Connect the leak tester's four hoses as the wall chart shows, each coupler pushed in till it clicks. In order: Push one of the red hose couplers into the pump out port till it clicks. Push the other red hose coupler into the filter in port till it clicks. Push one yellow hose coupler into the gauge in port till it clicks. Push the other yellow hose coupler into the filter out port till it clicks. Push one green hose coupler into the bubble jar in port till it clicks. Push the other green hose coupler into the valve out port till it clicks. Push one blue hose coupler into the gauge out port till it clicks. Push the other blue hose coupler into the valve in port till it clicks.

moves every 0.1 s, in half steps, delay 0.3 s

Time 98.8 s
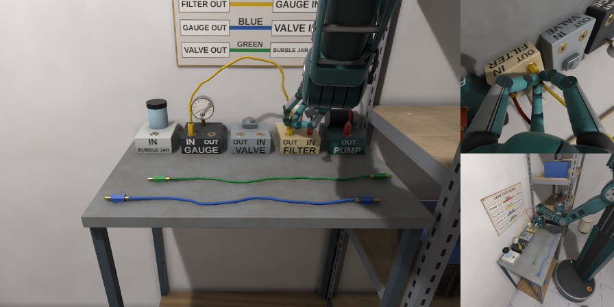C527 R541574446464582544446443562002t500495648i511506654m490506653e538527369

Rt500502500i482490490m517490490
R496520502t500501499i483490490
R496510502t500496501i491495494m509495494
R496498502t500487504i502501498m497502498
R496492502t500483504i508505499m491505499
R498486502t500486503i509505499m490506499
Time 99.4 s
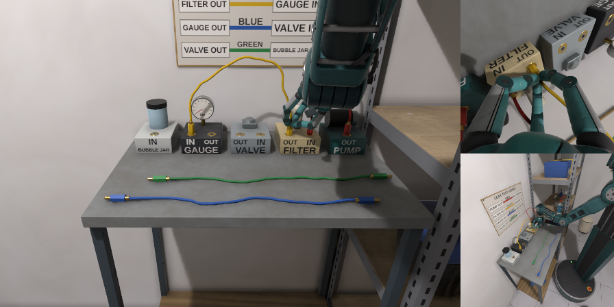C527 R541574446464582544446443562002t500495648i511506654m490506653e538527369

R500488498t500493501i508505500m490506500
R501492496502500502500i504502500m492504500
R505496493505500505500i501500500
R513496488509500509500m497502501
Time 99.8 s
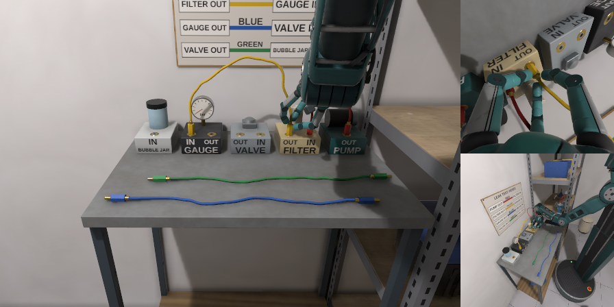C527 R540573447464583542446444563021t500479652i516509652m484509652e538527370

R523494477518500514500m499501501
R522492465522504517500m500500501
R503496459518512518500m501499500
R475506459510522517500m502499500
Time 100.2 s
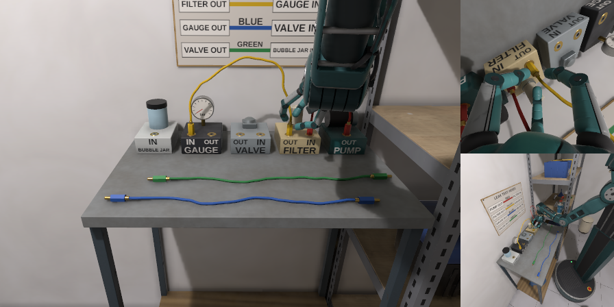C527 R541571445461580546448440561031t500477652i520511652m477513652e539528367

R437522459503534522500m502499500
R407534461497542529500m502499500
R397534464490542533500m502499500
R399528468484538534500
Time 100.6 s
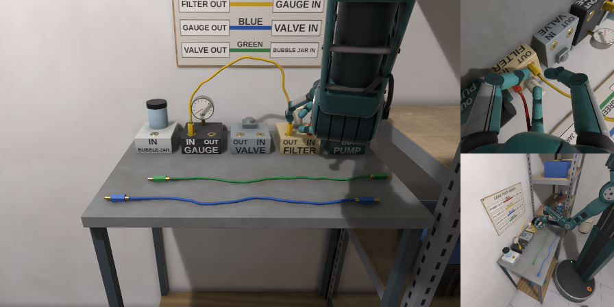C527 R542570438457569559461427557030t500477652i520511652m478513653e539537354

R408520469478536533500
R416516470472534534500
R422512473468532532500
R426508475467530530500
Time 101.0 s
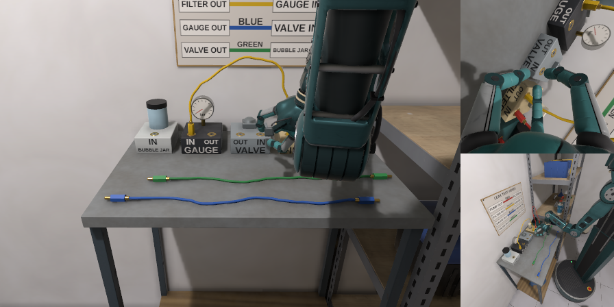C527 R522577431462564567496427568029t500477652i520511652m480512653e531543341

R433504476465528530500
R437502476463528529500
R443498477461528527500
R447496478461528525500
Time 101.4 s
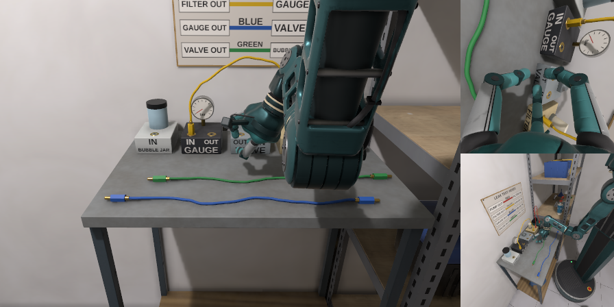C527 R505579425463569562530446579028t500477652i520511652m480511653e527544338

R449496480461528525500
R451496480461530523500
R455496479458530521500
R459496479458528521500
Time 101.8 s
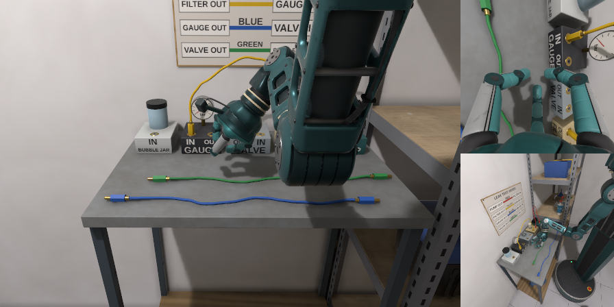C527 R492579419460577550554476580028t500477652i520511652m480511653e526544340

R461494481458528521500
R463496480458528519500
R466496482458528517500
R468496482458530517500
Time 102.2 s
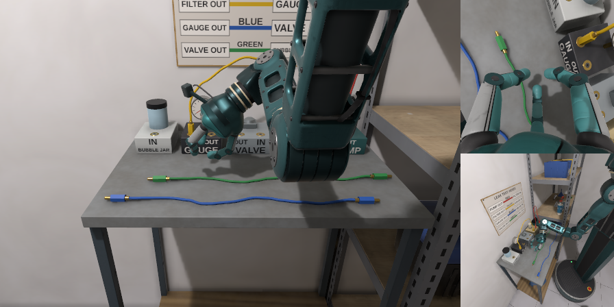C527 R482579414456583534572509569028t500477652i520511652m480511653e524543342

R468498484458530515500
R472502483456528516500
R474506487455530514500
R478510489461528511500
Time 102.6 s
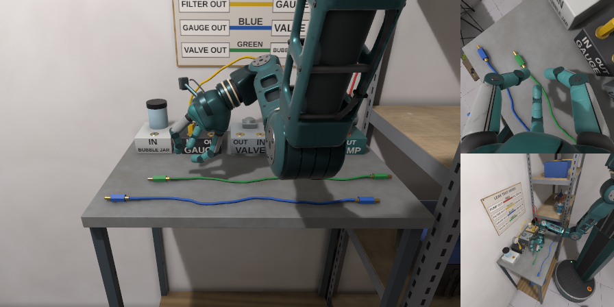C527 R474578410451585518581537544028t500477652i520511652m480511653e523543342

R483516492471520508500
R489518493483512506500
R494510497492506503500
hold
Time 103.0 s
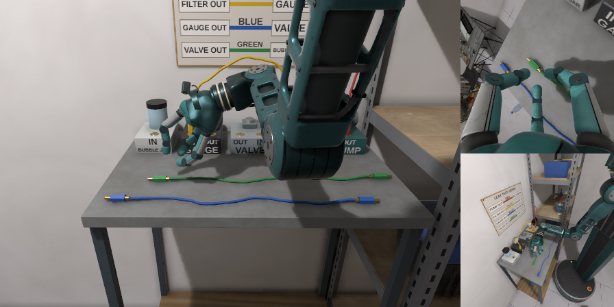C527 R468579407445583502583554512028t500477652i520511652m480511653e523543342

hold
R484516500
R470532500
R468538500
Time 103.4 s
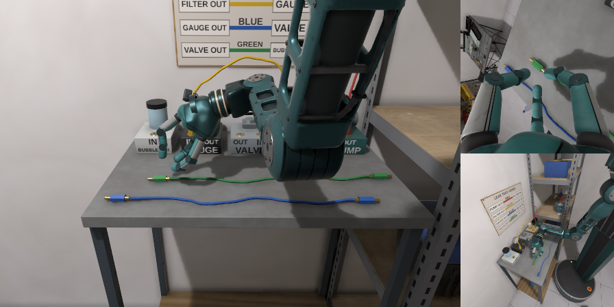C527 R467581406443582498582557502028t500477652i520511652m480511653e522543342

R474534499500498500500
R484526500
R490518499t500502500i498499500m503498500
R496512500t500505500i496498500m505497500
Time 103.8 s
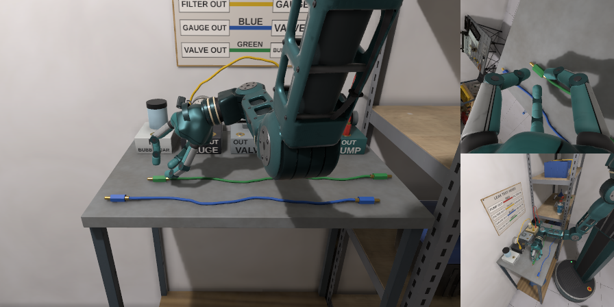C527 R462586406443582498582557503028t500477652i520511652m480511653e521543343

R498506500
R500504500t500505500i496498500m505497500
Rt500505500i496498500m505497500
R500504500t500505500i496498500m505497500
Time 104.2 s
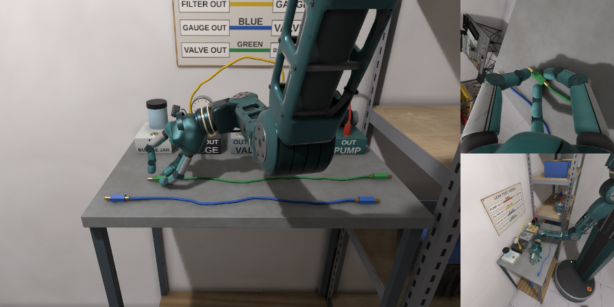C527 R459591406443582497582557503024t500479652i518511652m482510653e520542344

Rt500505500i501500500m500500499
R500504500t500505500
R500506500t500505500
R500502500t500500499i498499499m502499499
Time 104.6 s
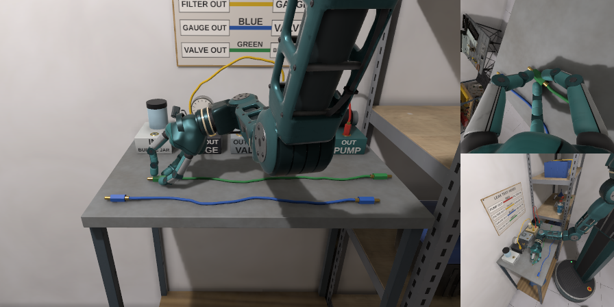C527 R459591406443582497582557503015t500486652i515509653m486508653e520542344

R500500500t500505497i492495496m509495496
R500498500
R500494500i493496497m507496497
R500494500m506496497
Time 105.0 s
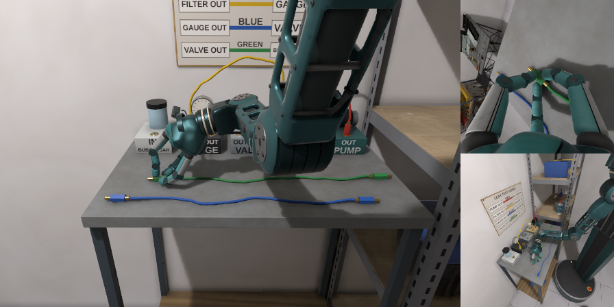C527 R459591406443582498582557503013t500489652i516509652m486508652e520542344

R500492498i494497498
R500490500t500501499i493496497m507496496
R500492500t500502499i492496496m508495496
Rt500503498i491495495m509495495
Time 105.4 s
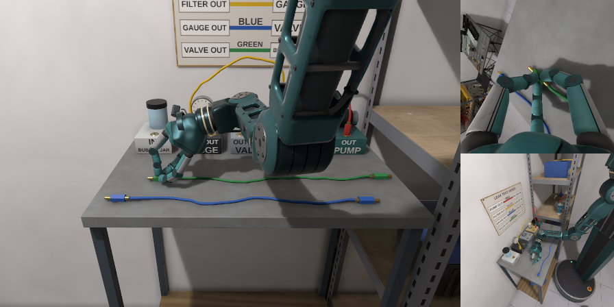C527 R459590406443582497582557503005t500494650i513507651m489506651e520542344

Ri490494495m510494495
Rt500503498i489494494m511493493
Rt500503499i488493494m512493493
Rt500504498i487493493m513492492
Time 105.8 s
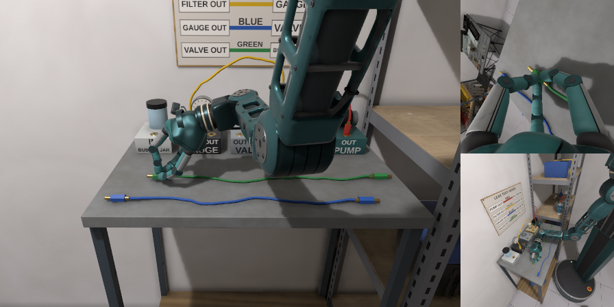C527 R459589406443582497582557503004t500496649i512507651m489506651e520542344

Ri487492492m514492491
Rt500504497i486492491m515491490
R500490502504496498500t500505497i485491490m516490489
R499478506509492495500t500505497i483490490m517490489
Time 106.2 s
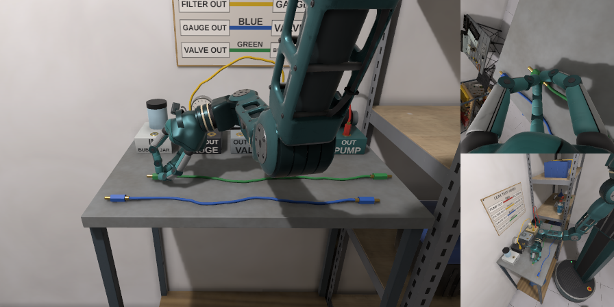C527 R459589406443582497582557503003t500497648i512507651m489506651e520542344

R496470513515486490500t500505497i483490489m518489488
R494472517520480485500t500506497i482489488m519489487
R493476521522476485500t500506496i481489487m520488486
R491480525524476485500t500507495i480488486m521488485
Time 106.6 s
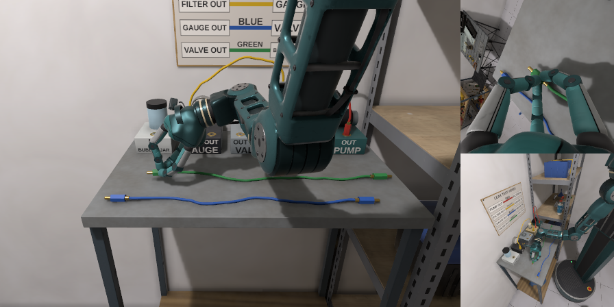C527 R459586407445584499583555509002t500498647i512507651m489506651e520542344

R491482527524476485500i479488485m522487484
R491484527524476485500m522487485
R491486527524476483500
R491486525524478483500
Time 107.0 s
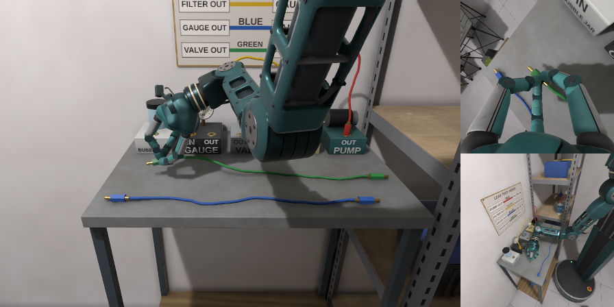C527 R458582411455589505585542531001t500499646i512507651m489506651e517540349

R491488527524478483500
R491488527524476485500
R491488527524476485500
R491490525524476483500
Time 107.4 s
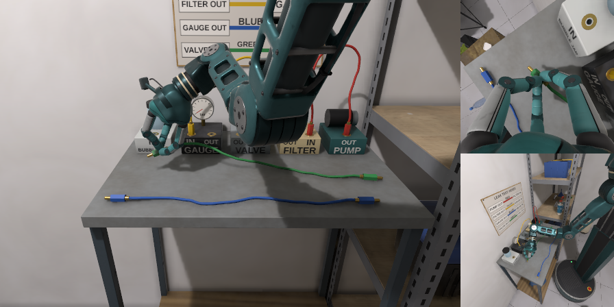C527 R457579417464592515582524552001t500500646i512507651m489506652e513536355

R491490525524478483500
R491490525524478483500
R491488523524476483500
R491488523524476483500
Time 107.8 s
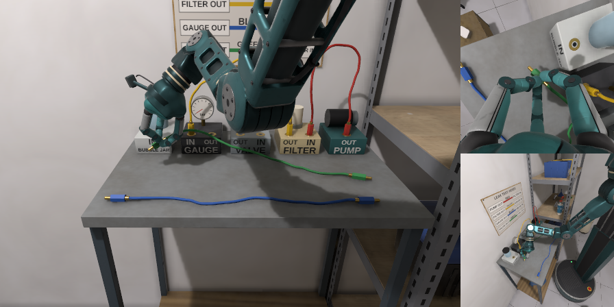C527 R455577424471592526573504568001t500500646i512507651m489506652e509533359

R493490523524476485500
R493490521524478485500
R493490521524478483500
R493488521524476483500
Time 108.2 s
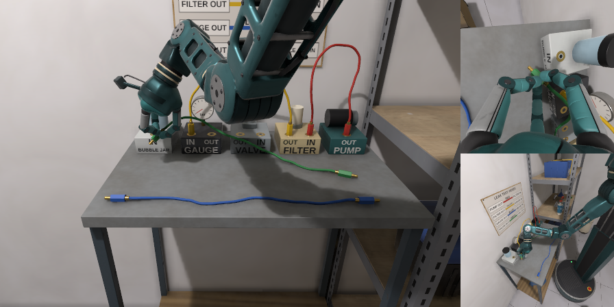C527 R453574429477590537560483578001t500500646i512507651m489506652e505530362

R492490519524476483500
R492492519524478483500
R492490519524478483500
R492490517524476483500
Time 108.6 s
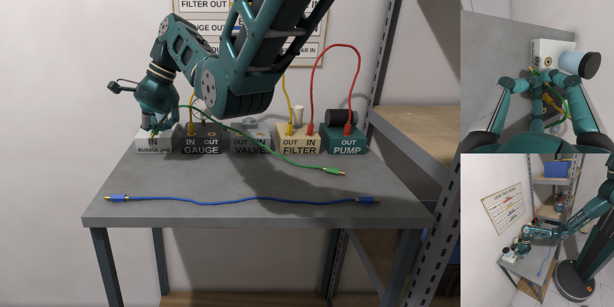C527 R452572434480585549542462582001t500500646i512507651m489506652e501529363

R494490515524476483500
R494492515524476483500
R494494515524478485500
R496494515524478485500
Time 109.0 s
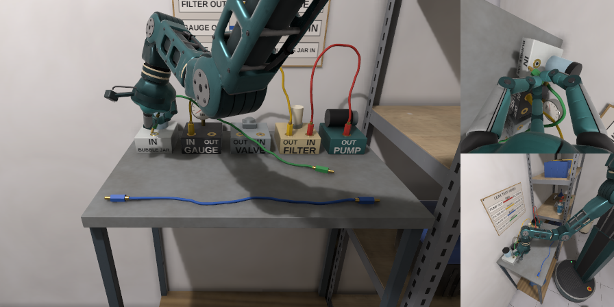C527 R450570438480577560522444580001t500500646i512507651m489506652e499528362

R495496511524476483500
R495498509524476483500
R495502509524478483500
R495504509524478483500
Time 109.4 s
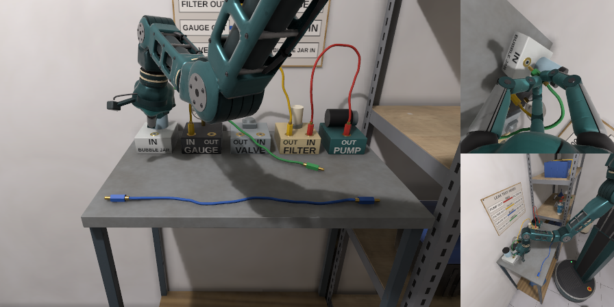C527 R449568442478568570502429570001t500500646i512507651m489506652e497529360

R497512504520480485500
R500518502513486490500
R500514502507494495500
hold
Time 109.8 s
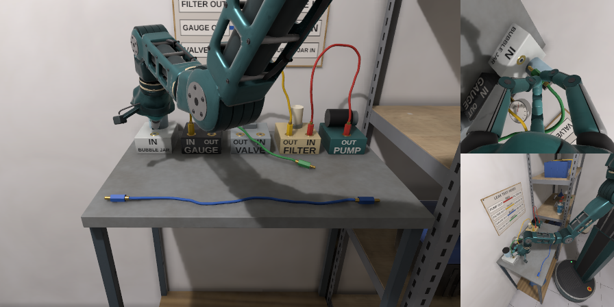C527 R448569444473559576482419556001t500500646i512507651m489506652e497531356

hold
hold
hold
hold
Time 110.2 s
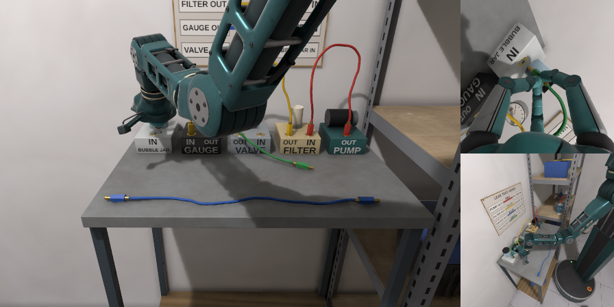C527 R448571444472556578477417551001t500500646i512507651m489506652e498532355

hold
R501508494500498498500
R501514490t500505497
R499516492500498498500
